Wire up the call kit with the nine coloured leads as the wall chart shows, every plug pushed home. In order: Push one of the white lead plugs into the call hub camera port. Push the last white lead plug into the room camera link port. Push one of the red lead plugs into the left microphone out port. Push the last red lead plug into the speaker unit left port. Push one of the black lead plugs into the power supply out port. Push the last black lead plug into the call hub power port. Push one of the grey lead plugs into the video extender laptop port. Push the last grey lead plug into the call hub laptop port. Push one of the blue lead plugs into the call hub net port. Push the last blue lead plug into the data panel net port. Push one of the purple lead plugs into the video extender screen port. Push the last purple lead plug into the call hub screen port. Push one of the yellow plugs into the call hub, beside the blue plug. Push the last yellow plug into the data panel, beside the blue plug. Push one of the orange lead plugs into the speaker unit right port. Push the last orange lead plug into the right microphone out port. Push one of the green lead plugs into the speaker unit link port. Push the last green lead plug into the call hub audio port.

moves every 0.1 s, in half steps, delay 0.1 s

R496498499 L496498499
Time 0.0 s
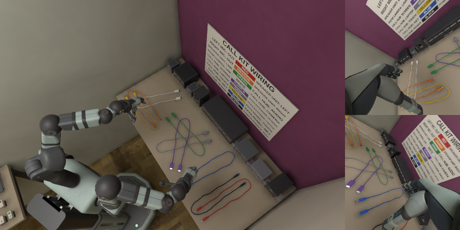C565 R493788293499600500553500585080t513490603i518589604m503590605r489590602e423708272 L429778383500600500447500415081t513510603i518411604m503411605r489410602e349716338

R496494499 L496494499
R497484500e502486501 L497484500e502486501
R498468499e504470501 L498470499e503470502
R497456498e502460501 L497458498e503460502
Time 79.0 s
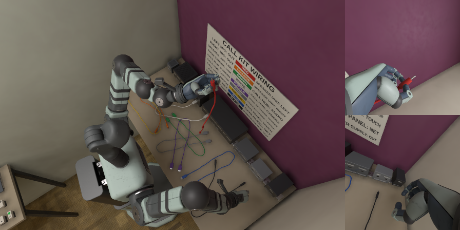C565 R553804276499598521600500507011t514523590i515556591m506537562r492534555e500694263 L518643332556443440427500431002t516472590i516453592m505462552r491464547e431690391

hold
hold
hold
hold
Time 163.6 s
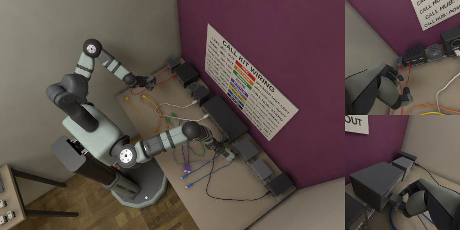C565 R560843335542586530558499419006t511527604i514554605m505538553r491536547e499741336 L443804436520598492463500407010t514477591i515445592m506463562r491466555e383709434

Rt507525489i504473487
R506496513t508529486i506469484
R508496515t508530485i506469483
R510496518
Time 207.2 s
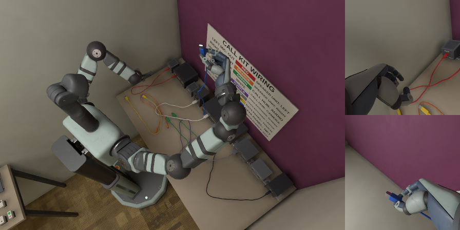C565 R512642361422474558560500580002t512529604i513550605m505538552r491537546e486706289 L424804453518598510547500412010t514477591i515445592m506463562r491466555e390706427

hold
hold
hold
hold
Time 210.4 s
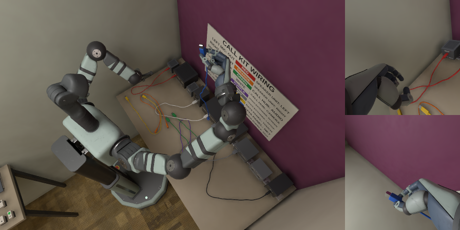C565 R512642361422474558560500580002t512529604i513550605m505538552r491537546e486706289 L424804453518598510547500412010t514477591i515445592m506463562r491466555e390706427

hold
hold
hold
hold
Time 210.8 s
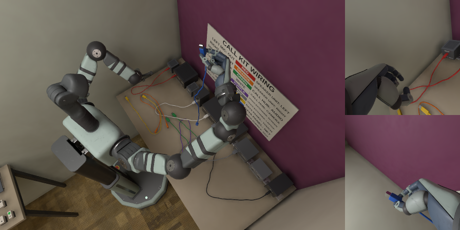C565 R512642361422474558560500580002t512529604i513550605m505538552r491537546e486706289 L424804453518598510547500412010t514477591i515445592m506463562r491466555e390706427

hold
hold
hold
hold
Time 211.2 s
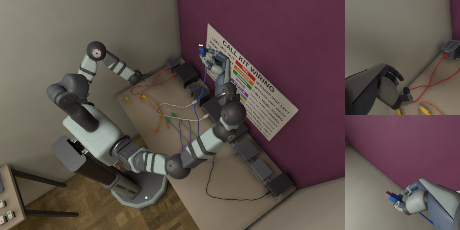C565 R512642361422474558560500580002t512529604i513550605m505538552r491537546e486706289 L424804453518598510547500412010t514477591i515445592m506463562r491466555e390706427

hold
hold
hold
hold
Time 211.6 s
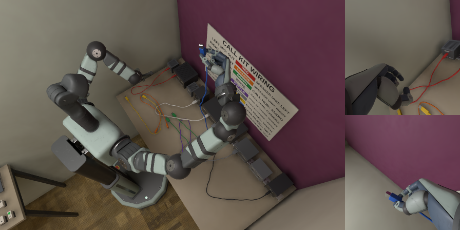C565 R512642361422474558560500580002t512529604i513550605m505538552r491537546e486706289 L424804453518598510547500412010t514477591i515445592m506463562r491466555e390706427

Rt503512496
hold
hold
Re502506493
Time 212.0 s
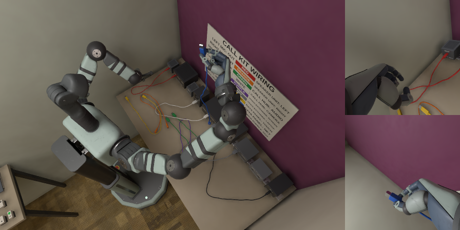C565 R512642361422474558560500580002t513529604i513550605m505538552r491537546e486706289 L424804453518598510547500412010t514477591i515445592m506463562r491466555e390706427

hold
R493498498501500501500e505510493
Re507510496
hold
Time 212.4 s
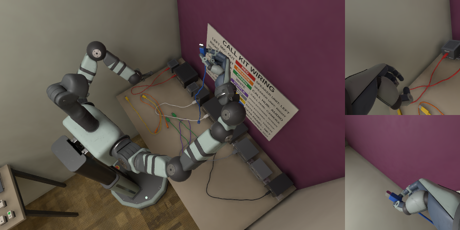C565 R512642361422474557560500580002t513529604i513550605m505538552r491537546e486707287 L424804453518598510547500412010t514477591i515445592m506463562r491466555e390706427

R496498501
Re508504512
hold
Rt501513496i502487495e506500516
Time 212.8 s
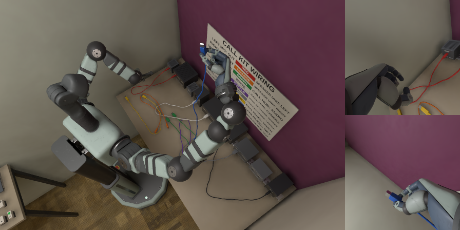C565 R512642361423474557560500580002t513529604i513550605m505538552r491537546e487708287 L424804453518598510547500412010t514477591i515445592m506463562r491466555e390706427

Rt501512496i502488495
Re501490523
Ri502489496e498486528
R496500501t502514495i502488495e497484530
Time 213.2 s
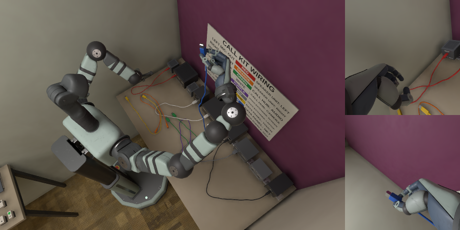C565 R512642361423474558560500580002t513529604i514549605m505538552r491537546e488708290 L424804453518598510547500412010t514477591i515445592m506463562r491466555e390706427

Rt502512496i502489496e493480528
R501502489501506501500
R510506472504512502500
R532516445510524505500t501512496i501489496
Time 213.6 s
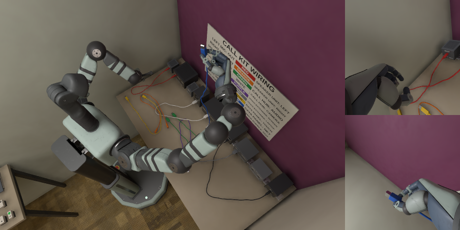C565 R513643360425473560562500578002t513529604i514549605m505538552r491537546e487706294 L424804453519598510547500412010t514477591i515445592m506463562r491466555e390706427

R547522421514536506500
R558528403518544508500
R558530400519546507500
R558530400519548507500
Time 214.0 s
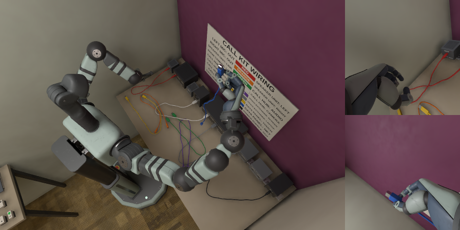C565 R526648342445462575582495558002t513529604i513549605m505538552r491537546e491720280 L424804453518598510547500412010t514477591i515445592m506463562r491466555e390706427

R558530403521548508500
R557530401521548508500
R561530400519550510500
R560532401518548508500
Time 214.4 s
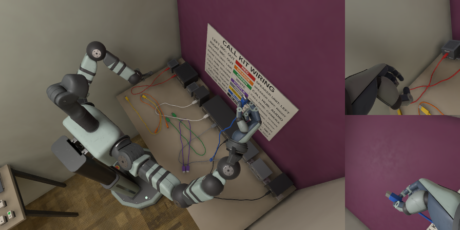C565 R540655321478448582597495523002t513529604i513549605m505538552r491537546e489737267 L424804453519598510547500412010t514477591i515445592m506463562r491466555e389706427

R558534406518546508500
R544548420511538506500
R526566442501526504500
R507590459493512504500e461556462
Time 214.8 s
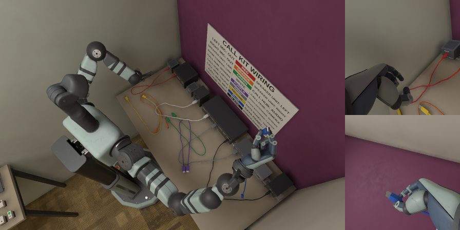C565 R553664302506440579600499492002t513529604i513549605m505538552r491537546e484748260 L424804453518598510547500412010t514477591i515445592m506463562r491466555e390707427

R492608475486500502500
R483616483480496502500
R481618488479494500500t501514495i502487495
R481618490477492501500t502517494i503484494
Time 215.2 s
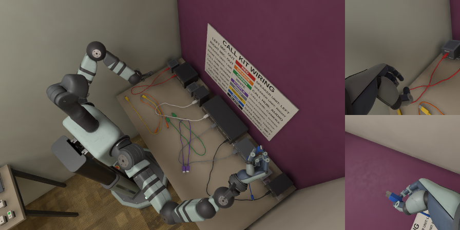C565 R552689296508449586600500490002t513529604i513549605m505538552r491537546e475761252 L424804453518598510547500412010t514477591i515445592m506463562r491466555e390706427

R482622489477492502500t502520492i503482492
R482620489477492502500t503522491i504479491e446532478
R481618488476492500500t504525489i502477488
R477618489475490499500t507525489i499477487
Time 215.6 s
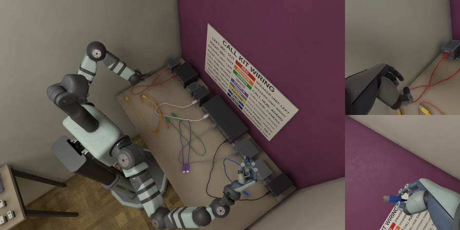C565 R549716294504464593600500496000t509530604i517548605m505538552r491537546e463771248 L424804453518598510547500412010t514477591i515445592m506463562r491466555e390707427

R472616487473488497500t508519493i501483492
R470616487470486497500t509522491i503481491
R468616488469482495500t509525488i504478489
R465614488468482494500t507527487i504477488
